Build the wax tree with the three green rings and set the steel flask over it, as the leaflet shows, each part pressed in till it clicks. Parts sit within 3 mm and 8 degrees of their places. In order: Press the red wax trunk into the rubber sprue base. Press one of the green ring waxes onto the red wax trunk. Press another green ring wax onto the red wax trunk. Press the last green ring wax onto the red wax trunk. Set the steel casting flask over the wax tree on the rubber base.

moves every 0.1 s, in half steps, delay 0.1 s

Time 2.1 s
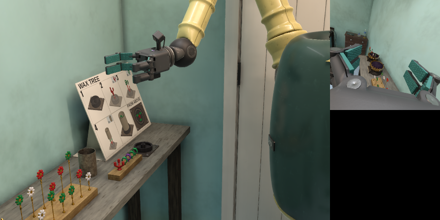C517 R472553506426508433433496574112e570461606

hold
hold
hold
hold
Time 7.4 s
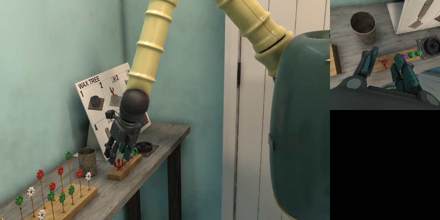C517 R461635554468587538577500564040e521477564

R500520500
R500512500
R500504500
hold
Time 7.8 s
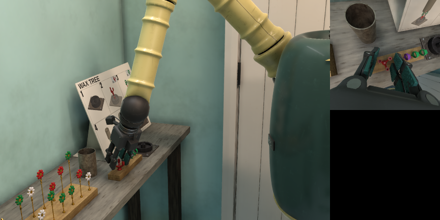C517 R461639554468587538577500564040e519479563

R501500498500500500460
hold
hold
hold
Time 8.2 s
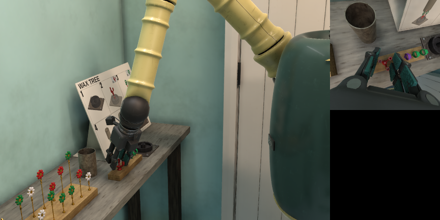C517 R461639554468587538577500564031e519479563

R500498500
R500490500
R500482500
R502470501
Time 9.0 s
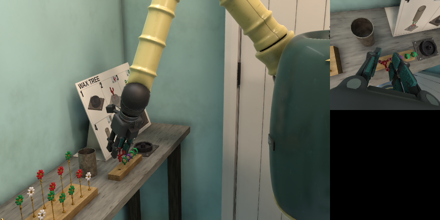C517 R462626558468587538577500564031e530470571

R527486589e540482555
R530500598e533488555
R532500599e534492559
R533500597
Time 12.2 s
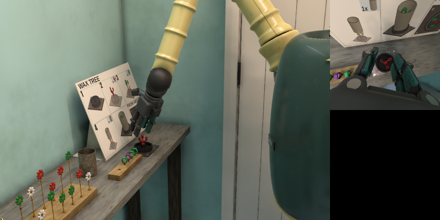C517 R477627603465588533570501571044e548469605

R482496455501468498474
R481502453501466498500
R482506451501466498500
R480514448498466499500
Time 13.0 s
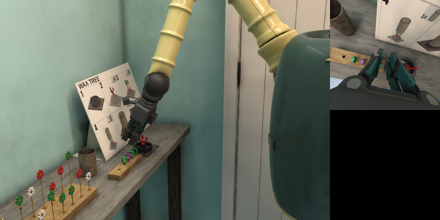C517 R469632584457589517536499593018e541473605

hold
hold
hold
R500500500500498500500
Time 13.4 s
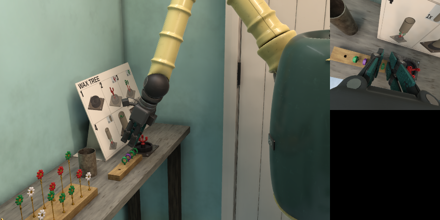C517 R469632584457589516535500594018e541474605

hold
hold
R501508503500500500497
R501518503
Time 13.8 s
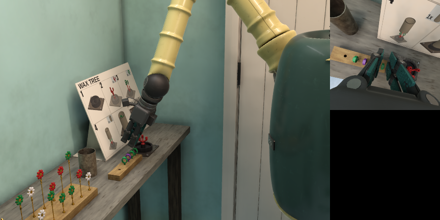C517 R469632584456589516534500594018e541474606

R501520503
R500516500
R501510498
hold
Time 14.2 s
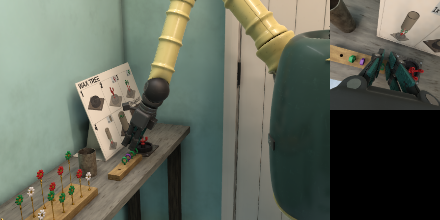C517 R469637585457589516534500594015e538478610

R500500500
R500500500500500500485
hold
hold
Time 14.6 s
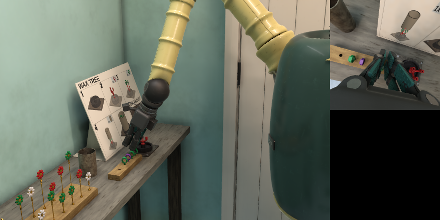C517 R469637585457589516534500594008e538478610

hold
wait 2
R500486500500502500500e507484479
R502474501500506500500
R502470501502516501500
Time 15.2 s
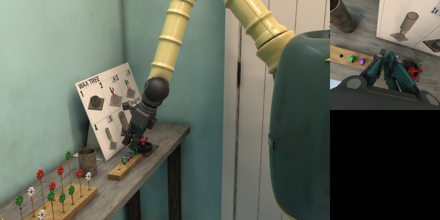C517 R469634585457589517536500593008e540475607

R503472503502526501500
R502474505500534500500
R502474505500536500500
R504476506500536500500
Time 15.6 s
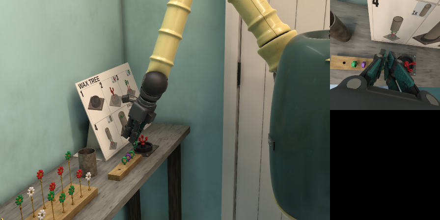C517 R470629586461588525554500584008e541471599

R504480508500536500500e500480447
R504484512500536500500
R503486514501534498500
R505490517501536498500
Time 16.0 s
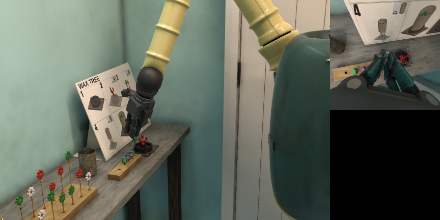C517 R471624589470588536577500564008e541467588

R507494517500536500500
R507496517500536500500
R506496519500536500500
R508498520500536500500
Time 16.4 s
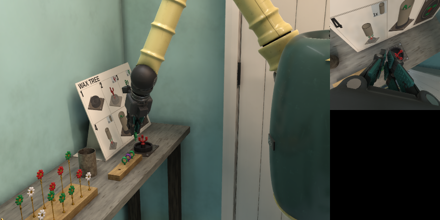C517 R472623593481589542592500540008e540467586

R507498522500536500500
R507500522500536500500
R508500520500534500500
R506500519500534500500
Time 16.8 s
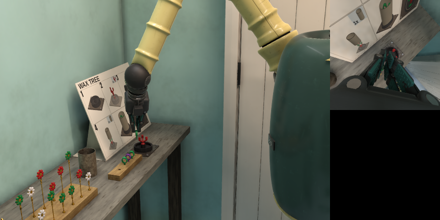C517 R474623597492589546599501517008e539468587

R506500519500536500500
R506500519500536500500
R508498520500536500500
R508498520500534500500
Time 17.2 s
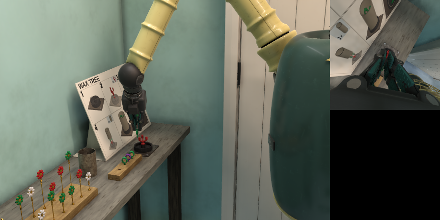C517 R475623601504589546599501490008e537470589

R508500520500532500500
R505500517500528500500
R503500510501520498500
R503500503
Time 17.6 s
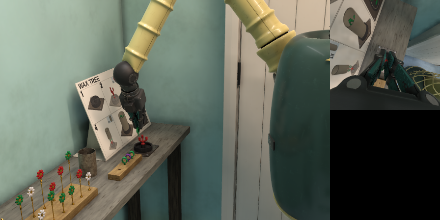C517 R476623605515589544594500466008e535472591

R500498500500502500500
R500498500
hold
hold
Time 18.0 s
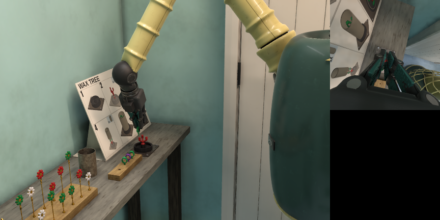C517 R477623606516589543594500465008e535472592

R502508505
R505514510
R503516510
R501514503
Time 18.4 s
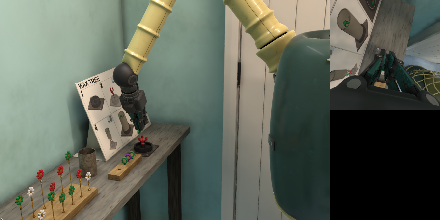C517 R477625607516589543594500465008e534473592

R501512498
R501510498
R500506500
hold
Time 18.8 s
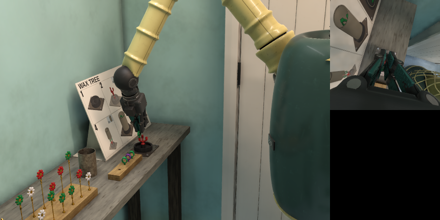C517 R477627607516589544594501465008e532474592

hold
R500504500500500500514
R500504500500500500506
hold
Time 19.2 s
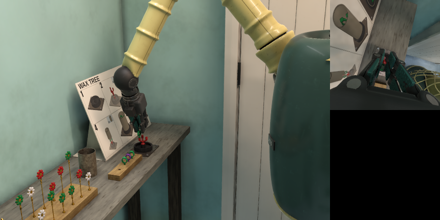C517 R477628607516589544594500465022e532474592

hold
hold
hold
hold
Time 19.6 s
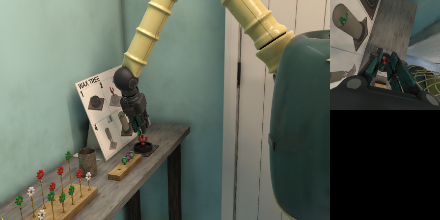C517 R477628607516589544594500465015e532474592

hold
R501492498
R501480498500498500500
R499472496500490500500
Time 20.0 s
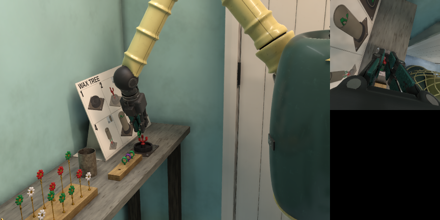C517 R477627607516589544594500466014e532474592

R497472490500480500500
R493480483500470500500
R492492476500466500500
R491498473500464500500
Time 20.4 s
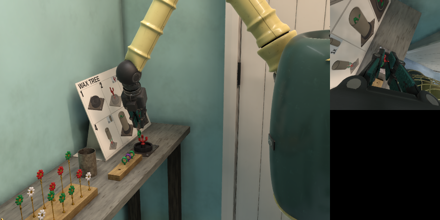C517 R476622604506589546599500486014e538470591

R491502471500464500500
R492504469500466500500
R492504469502464501500
R489504471502464501504
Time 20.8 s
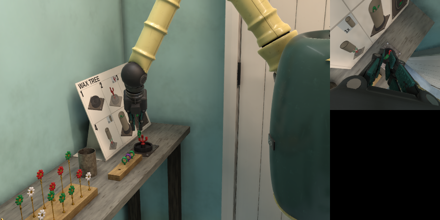C517 R474623598495589546600500510014e538469588

R489504471500464500500
R491504471498464499500
R491504471500466500500
R492504469500466500500
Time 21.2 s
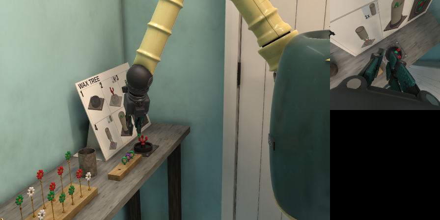C517 R471624591482588543592500539018e539467585

R492506469500464500500
R492506474500464500500
R492508476500464500500
R492510476500464500500
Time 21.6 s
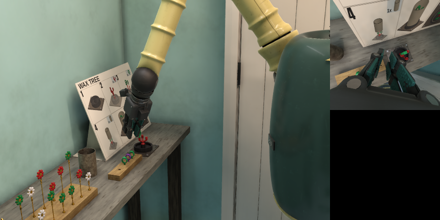C517 R470625585471588537578499563018e539467584

R493512478500464500500
R494514481499464502500e498508518
R493516483499464502500e497510526
R493516483500464500500e495514538
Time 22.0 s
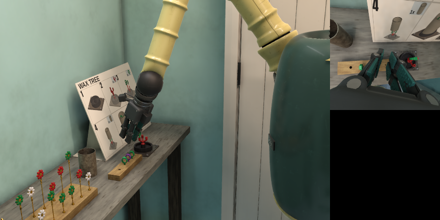C517 R468628581463588529560500580018e538468586

R493518483500466500500e496518545
R496516488500470500500e497518544
R497512490500476500500e499514533
R498506493498486499500
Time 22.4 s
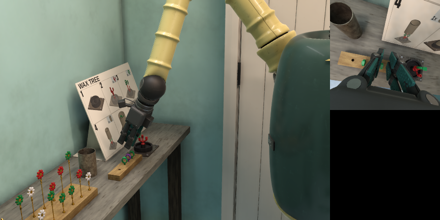C517 R467632578457588519539499592018e537472594

R499502496498494499500
hold
hold
R501510503500500500497
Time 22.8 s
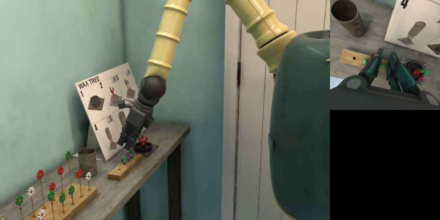C517 R467632577457589516535500594018e537473596

R502518505
R501520504
R500516500
R501510498
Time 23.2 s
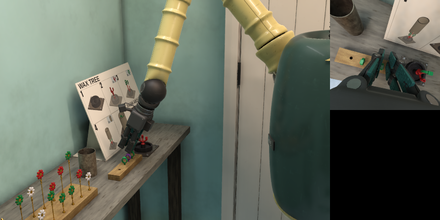C517 R467636578457589516535500594015e534476601

hold
hold
R501500498500500500485
hold
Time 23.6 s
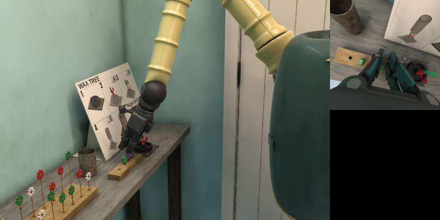C517 R467637578457589516535500594015e534477601

hold
hold
hold
hold
R500486500500502500500
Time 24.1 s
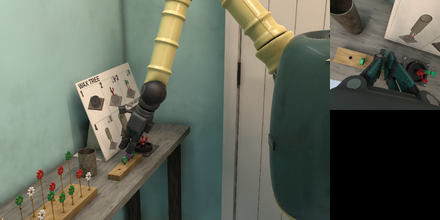C517 R467637578457589516535500594008e534477601

R502472501500506500500
R504470501500516500500
R503474503502526501500e507472445
R501476504502532501500e503472433
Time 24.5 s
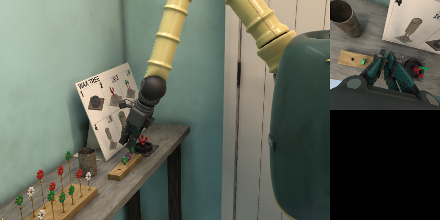C517 R467631579458588521545500589008e537471594

R502474505500536500500
R504474508500536500500
R505476510500536500500
R507482515501536498500
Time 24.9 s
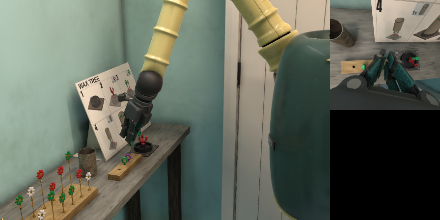C517 R468626580465588531568500573008e539467582

R510486519501536498500
R511490521500536500500
R513494524500534500500
R514498526500534500500
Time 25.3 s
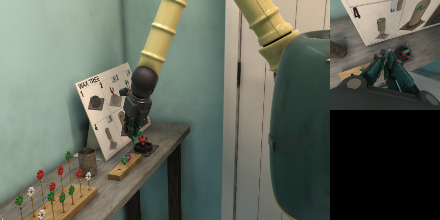C517 R471623585476589539585500553008e539466580

R516498527500536500500
R518498528500536500500
R517500530501536498500
R517500530501536498500
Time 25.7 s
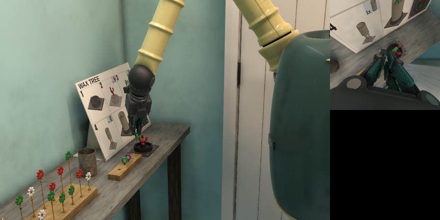C517 R474623592487589544596500527008e539467582

R517500530500536500500
R519500530500536500500
R518500528500534500500
R516500527500534500500
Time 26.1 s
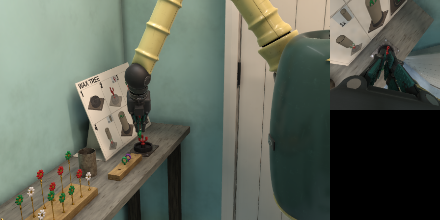C517 R478623598500589546600500500008e538468585

R518500528501536498500
R517500530501536498500
R516500527500534500500
R513500522500526500500
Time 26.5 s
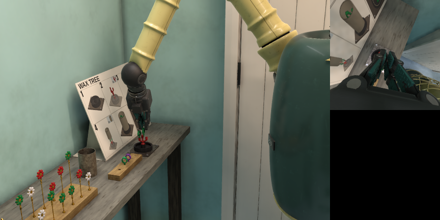C517 R481623604511589545597500477008e538469588

R510498514500518500500
R504498506500510500500
hold
hold
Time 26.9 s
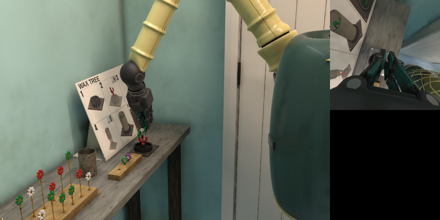C517 R483623607516589543594500465008e538469590

R502508505
R504514512
R503516510
R501514503
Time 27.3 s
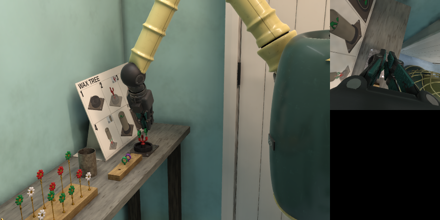C517 R484626608516589543594500465008e536471591

R501512498
R501510498
R500506500
R500504500500500500500
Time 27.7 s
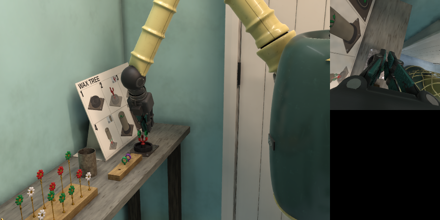C517 R484627608516589543594500465008e535472590

hold
hold
R500504500500500500514
R500504500500500500506
hold
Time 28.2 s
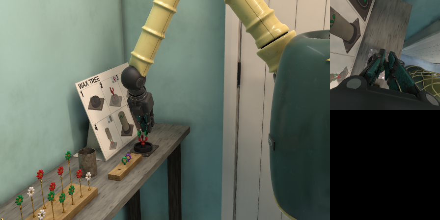C517 R484628608516589543594500465018e534472590

hold
R501490498
R501478498500498500500
R498472495500490500500
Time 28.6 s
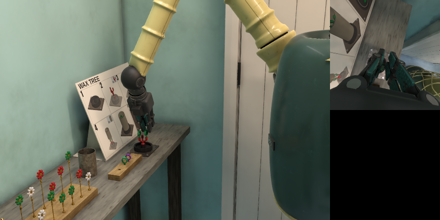C517 R484627608516589543594500465014e535472590

R496472488500478500500
R489480477500470500500
R483492464500466500500
R478500456502466501500
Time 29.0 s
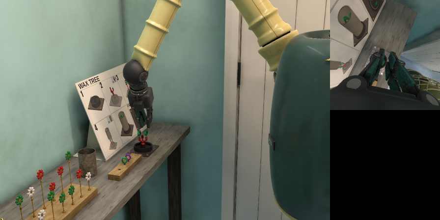C517 R481622603507589545599500486014e540468588

R476502455502464501500
R477502453500464500504
R477504453500464500500
R475504453500464500500
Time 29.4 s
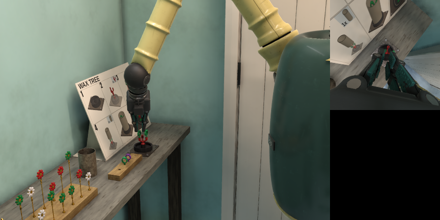C517 R476623593494588546599500513014e538467581

R477504453500464500500
R477504451500464500500
R477504453500466500500
R477504451498464499500
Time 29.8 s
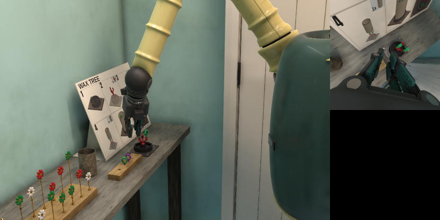C517 R471623584484588544593499537018e537467577

R477504451497464501500
R480504456499464502500
R480506461500464500500
R482510468500464500500e494502487
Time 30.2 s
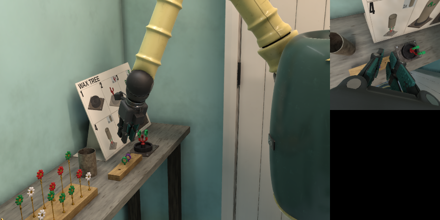C517 R466625573471589536577499563018e535467574

R486514474499464502500
R492514476499464502500
R493516478500464500500
R492518482500466500500
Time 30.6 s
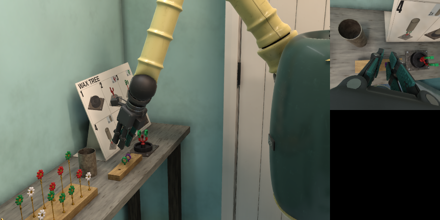C517 R463628567462588527557499582018e533468573

R493518485500466500500
R494516487500470500500
R497512490500476500500
R498506493497484501500
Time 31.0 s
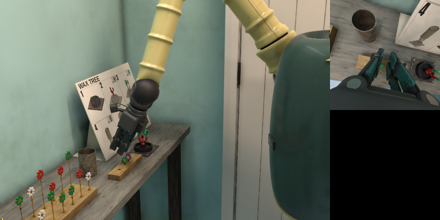C517 R462632565458588519539499592018e531471579

hold
R500500500500500500500
hold
hold
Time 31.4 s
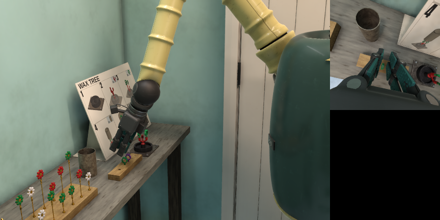C517 R462632564456588517535500594018e531472583

hold
hold
R502508501500500500497
R503518503
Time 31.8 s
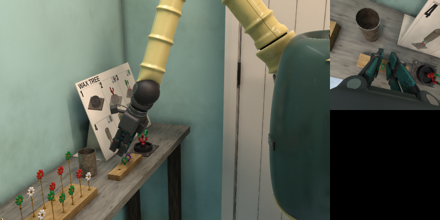C517 R462633564457589517535499594018e530473583

R501520504
R501516503
R501510498
R501504498
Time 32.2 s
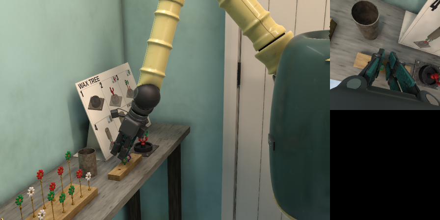C517 R462637565457589517535499594015e528476587

hold
hold
R500498500500500500485
hold
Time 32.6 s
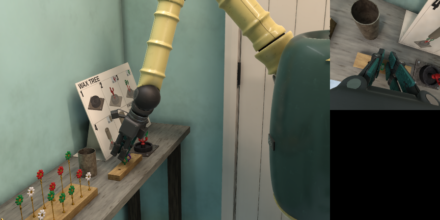C517 R462637565457589517535500594015e527476587

R500500500
hold
hold
hold
R500486500500502500500e511486481
